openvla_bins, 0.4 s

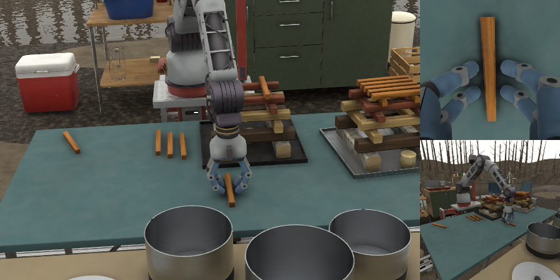R 51 119 1566, 4 90 44, 100 -6 2, 26, tips 18 -21 146, 18 21 146, -18 21 146, -18 -21 146. Base. Camera 820, -4 -90 -44

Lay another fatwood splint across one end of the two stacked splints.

128 130 129 128 128 128 30 128 130 129 128 126 129 128 127 129 128 130 129 128 128 128
